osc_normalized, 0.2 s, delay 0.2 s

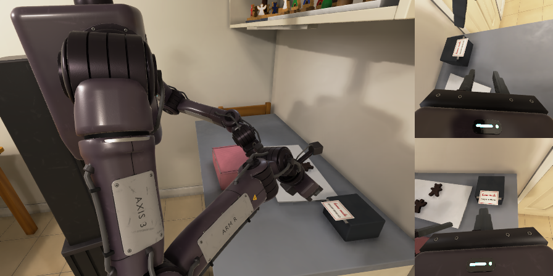R 523 -183 173, 71 2 -70, -3 -100 -6, 0. L 494 -68 115, 33 -64 -69, -87 7 -48, 41. Base. Camera 102 -540 607, 26 85 -46, 94 -33 -6

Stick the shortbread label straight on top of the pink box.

[0.214, -0.064, -0.082, -0.001, 0.232, -0.012, 0.99, 0.123, -0.104, -0.039, -0.030, -0.199, -0.053, 0.25, 0.000, 0.000, 0.000]
